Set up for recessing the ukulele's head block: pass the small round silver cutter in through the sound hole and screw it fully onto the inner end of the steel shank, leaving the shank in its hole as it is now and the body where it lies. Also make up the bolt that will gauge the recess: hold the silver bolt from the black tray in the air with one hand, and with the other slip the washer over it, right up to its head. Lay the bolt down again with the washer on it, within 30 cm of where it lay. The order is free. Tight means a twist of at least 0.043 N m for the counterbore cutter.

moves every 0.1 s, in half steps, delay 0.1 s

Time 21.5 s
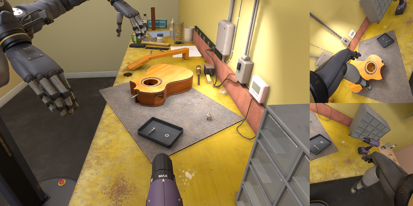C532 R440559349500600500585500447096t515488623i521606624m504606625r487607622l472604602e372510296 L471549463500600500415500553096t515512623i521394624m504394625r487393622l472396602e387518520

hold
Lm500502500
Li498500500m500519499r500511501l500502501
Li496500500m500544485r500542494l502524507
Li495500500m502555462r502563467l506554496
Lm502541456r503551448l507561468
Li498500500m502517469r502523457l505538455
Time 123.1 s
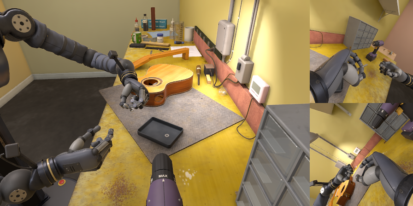C532 R463587356535489593594498465014t515526624i515567626m506543575r490541566l478539560e355572289 L476586377473541413408517537000t518463606i519447608m507455563r490457556l478458551e415582487

R517496549511504494500 L481484489474484519500e479510508
R514496541509502495500 L481484489474486519500
R511496534506502496500 L483486490477486518500
R509496528 L484488491479488517500
R508494526503500499500 L486492492483492512500
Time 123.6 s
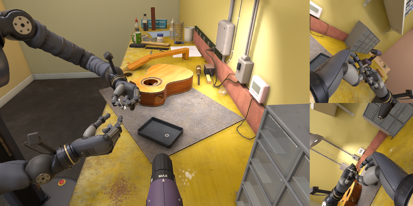C532 R467586366536481591593496463014t515526624i515567626m506543575r490541566l478539560e358578298 L472582374480517404403508522000t518463606i519447608m507455563r490457556l478458551e410584489

R508494526 L490494493490494508500
R510496526 L495496498494496504500
R509496524
R504496515
hold
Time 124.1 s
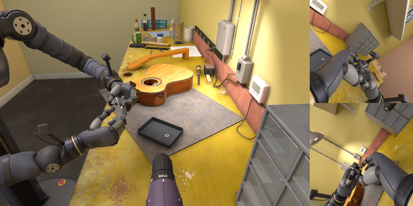C532 R469584373536480591593497463014t515526624i515567626m506543575r490541566l478539560e361580303 L470580373483509402402504517000t518463606i519447608m507455563r490457556l478458551e407588488

hold
hold
hold
hold
R501498503t499501500i500497499
R505498504t500505499i501492498m500500498r500500498l501501498
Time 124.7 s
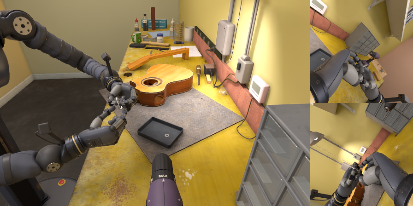C532 R469584373536480591593497463014t515526624i515567626m506543575r490541566l478539560e361580304 L470580373483509402402504518000t518463606i519447608m507455563r490457556l478458551e407588488

R504498506t500501500i500498500m500500499r500499500l500501500
R502498505t500504499i500496499m500500499r500500499l500501499
R501500503t500504499i500496499m500500497r500500497l500500498
Rt500499500i500500501m500500501r500500501l500500501
Rt500502500i500498500m500501500r499500500l501500500
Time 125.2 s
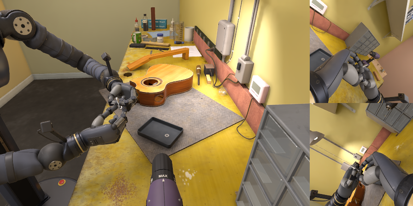C532 R470584375536480591593497463006t515531623i516560624m506543572r490540564l478539558e362580305 L470580373483509402402504518000t518463606i519447608m507455563r490457556l478458551e407588488

Rm500501498r500501498l501500498
Rt500504500i500495499m500500497r500500497
Rt500503500m500500497r500500497
Rt500503499i500496499m500500497r500500497l500500498
Rt500504499m500500497l500500498
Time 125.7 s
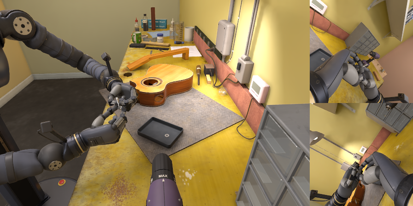C532 R470584374536480591593497463004t515532624i516559625m506544569r490540562l479539556e362580305 L470580373483509402402504518000t518463606i519447608m507455563r490457556l478458551e407588488

Ri501496499m500500497r500501498l500501498
Rr500501498
Rl500501499
Rm500500499r500501499
Ri500495499
hold
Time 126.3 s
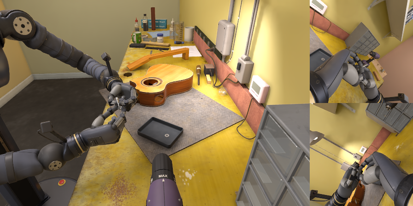C532 R470584374536480591593497463003t515533623i516559625m506544566r490542558l478541553e362580305 L470580373483509402402504518000t518463606i519447608m507455563r490457556l478458551e407588488

Lt501497499
Lt500499500i500501500
Lt500501500i500499500
Lt500502500i500498500
Rt501505499 Lt500503499i500497499
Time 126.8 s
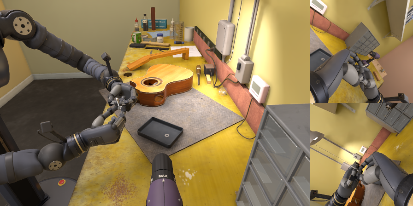C532 R470584374536480591593497463003t515533623i516558625m507544565r490542558l478541553e362580305 L470580373483509402402504518000t518464606i519446608m507455563r490457556l478458551e407588488

Lt500505501i499496500
Lt500508500i499491500m500501505r500502504l500500503
Lt500505500i499492500m500501506r500501504l500501503
Lt500502500m500500506r500502507l501502506
Li499498500m500500506r500500504l500501503
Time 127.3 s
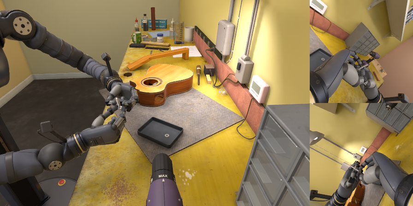C532 R470584374536480591593497463003t516533624i516558625m507544565r490542558l478541553e362580305 L470580373483509402402504518010t518471606i518437607m507456568r490458559l478459554e407588488

Lm500500505r500500503l500500503
Lm499500504r500500502l500500502
Lr500500502
Lm500500501r500500502
Ll501500501
L501500503t500502500i500498500r500501501
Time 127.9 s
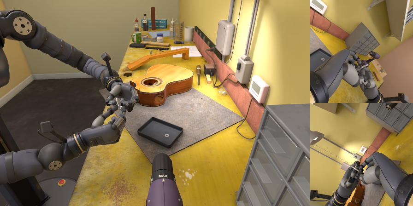C532 R470584374536480591593497463003t516533624i516558625m507544565r490542558l478541553e362580305 L470580373483509402402504518010t518471606i518435608m506456574r490459565l478460558e407588488

L504498521e497488516
L507496538503500499500r500501501l500501501e490484526
L513500543509504495500e492484523
L520504538516508490500e500490511
L526508525520512485500e512492499
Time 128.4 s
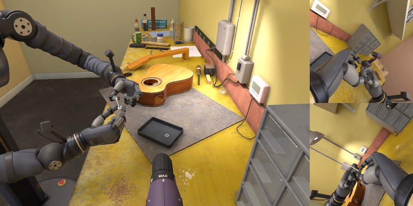C532 R470584375536480591593496463003t516533624i516558625m507544565r490542558l478541553e362580305 L472580381481514403402505520013t518473606i518434608m506456574r490460566l478461560e406585492

Rt500504499i501494498 L528514510523514482500
L528514502527514479500
L527516499529516480500
L528514502529516480500
L528516502529514480500
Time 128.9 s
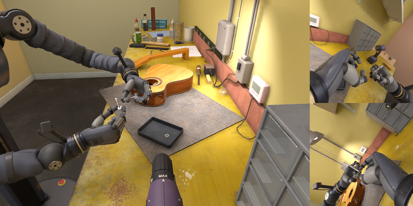C532 R470584374536480591593497463003t515533624i516558625m507544565r490542558l478541553e362580305 L480585383473540413408516536013t518473606i518433608m506456574r490460566l478461560e412582490

L526516501529514480500
L527516499528514482500
L527516499526514481500
L527516499527514479500
L526516501529516480500
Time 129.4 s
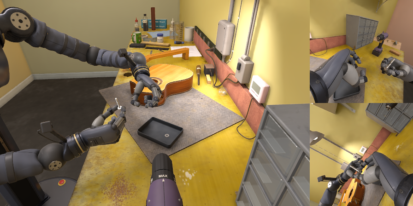C532 R470584374536480591593497463003t515533624i516558625m507544565r490542558l478541553e362580305 L487591384472566430418521553013t518473606i518433608m506456574r490460566l478461560e422577484

L524516500529516480500
L525516498527514479500
L525516498527514479500
L525516498529514480500
L525516498529514480500
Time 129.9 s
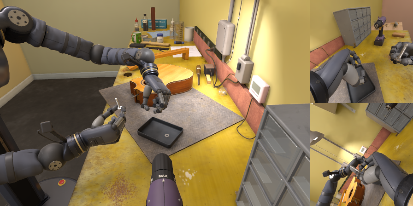C532 R470584374536480591593497463003t515533624i516558625m507544565r490542558l478541553e362580305 L495596385479586454431520570013t518473606i518433608m506456574r490460566l478461560e430573477

L525518498526514481500
L523520497526516481500
L523520497529516480500
L523522497529514480500
L522528499526512481500
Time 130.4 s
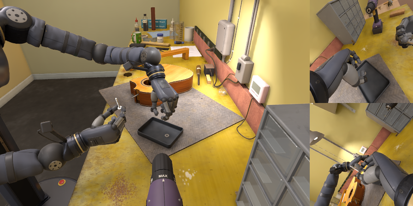C532 R470584375536480591593497463003t515533624i516558625m507544565r490542558l478541553e362580305 L502602385491598481445511583013t518473606i518433608m506456574r490460566l478461560e436570469

L521536498521512483500
L516544498514510489500
L510548498510504493500
L506544496
L503536497501500498500
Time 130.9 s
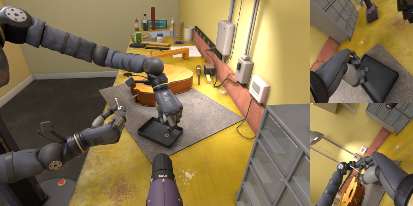C532 R470584374536480591593497463003t515533624i516558625m507544565r490542558l478541553e362580305 L507615385501600497453504588013t518473606i518433608m506456574r490460566l478461560e438571462

L501520498
L500508500
hold
hold
hold
L499506502500506500500t499499500i500501500
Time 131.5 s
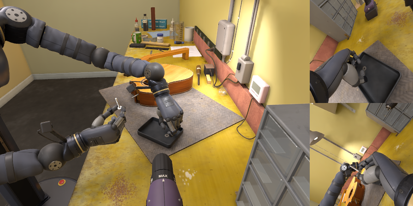C532 R470584374536480591593497463003t515533624i516558625m507544565r490542558l478541553e362580305 L507618385502600496453504588013t518473606i518433608m506456574r490460566l478461560e438572461

L499512502500514500500t500496499i501504499m500500498r500500498l501499498
L502518501500518500500t500499500i500501500m499500500r500500499l501500500
L502522501498518499500t500497499i500503499m500500499r500500499l501500499
Rt501505499i500496499 L500518500498516499500t500501500i500501500m500500501r500500501l500500501
L500512500500512500500t500500501i500500501m500500501
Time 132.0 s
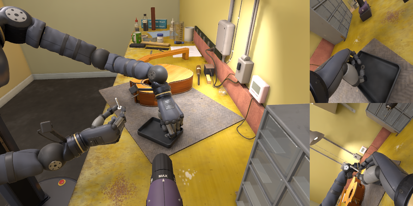C532 R470584374536480591593497463003t515533624i516558625m507544565r490542558l478541553e362580305 L508622385502600496464505593009t518470606i518436607m506456573r490460565l479461559e438573459

L500506500500506500500t500501501i500499501
hold
Rt501505499i501494498
hold
Lt499497501i500504500
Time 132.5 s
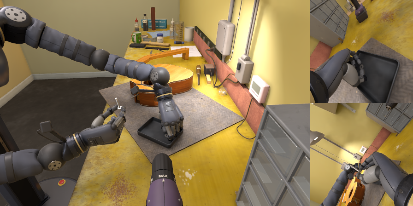C532 R470584374536480591593496463003t516533624i516558625m507544565r490542558l478541553e362580305 L508623385502600495469505595009t518470606i518436608m506456574r490460566l479461560e438573457

Lt499496501i500505500
Lt500496501
Li500505500
Li501505500
Lt500501499i500502499
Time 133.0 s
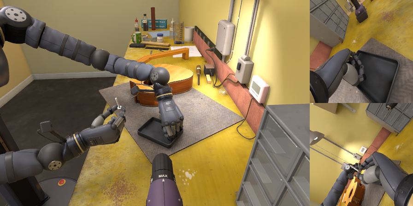C532 R470584375536480591593496463003t516533624i516558625m507544565r490542558l478541553e362580305 L508623385502600495469505595003t517466606i518440608m506456574r490460566l479461560e438573457

L500506500t501499498i501503497m500500497r500500497l500500497
Lt500498498l501500497
Lt500496499i500504499m500500497r500500497
Lm500500497r500500497l501499498
hold
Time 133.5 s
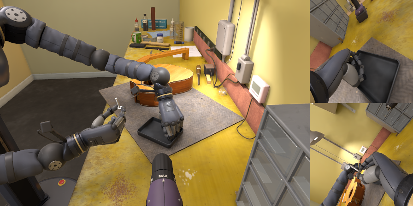C532 R470584375536480591593496463003t516533624i516558625m507544565r490542558l478541553e362580305 L508623385502600495469505595003t518467606i518440608m506456571r490460563l479461557e438573457

Li501505498m500500497r500500497l500500498
Lm500500497r500500497l500500498
L500502500
L500486500m500500497r500499498l500499498
L498464499
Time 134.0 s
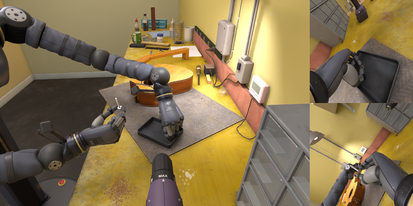C532 R470584374536480591593497463003t516533624i516558625m507544565r490542558l478541553e362580305 L508622385501600496469505595003t518467606i518441608m506456566r490460559l479460554e438573457

L496448498503500499500
L490442498t500498499i500503499m500499500r500498500
L481430494506502496500m500500502r500499501l500500501
L470418489509504495500e511468520
L463410485511506494500m500500502r500500502l501500502e514462517
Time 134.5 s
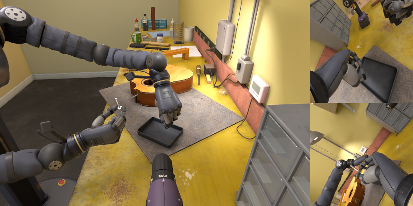C532 R470584374536480591593497463003t516533624i516558625m507544565r490542558l478541553e362580305 L505606384504600499470502595003t518467606i518441608m506456566r490458559l478459553e440569460

L458404486512506492500m500500502
L456402485512506492500i501503498m500500501
L455402482514506493500t500497499i501504498
L450412480513504495500t500496498i501505498m500500499r500500499l500500499
L442424478509504495500m500499498r499500498
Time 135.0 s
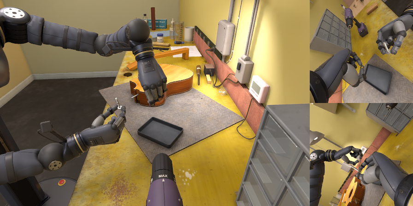C532 R470584375536480591593496463003t516533624i516558625m507544565r490542558l478541553e362580305 L493580380511599511475493597003t517467607i518441608m506456567r490458560l479459555e444559462

L432442476506504496500l500500498
L424460474r500499498
L426478475502500501500m500500499
L436492478502500501500
L456506485
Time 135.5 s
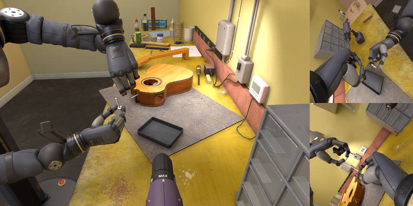C532 R470584374536480591593496463003t516533624i516558625m507544565r490542558l478541553e362580305 L474568374514598514476489597004t517467607i518441609m506455565r490457558l479459552e446555459

L475518493
Rt500506499i501495499 L491524500
L500524504t500497499i500503498m500500501r500501501l500500501
L503516503m500500502
Lr500501502l500500502
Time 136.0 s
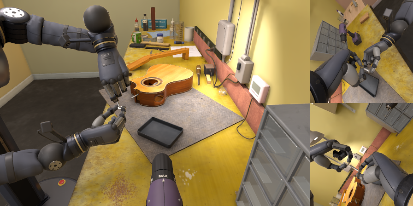C532 R470584375536480591593497463003t515533624i516558625m507544565r490542558l478541553e362580305 L470573373514598515477489597003t517467607i518441608m506456565r490458558l478459553e445557459

Lm500501502
hold
hold
L499500502504500500500
L499500502508498501500
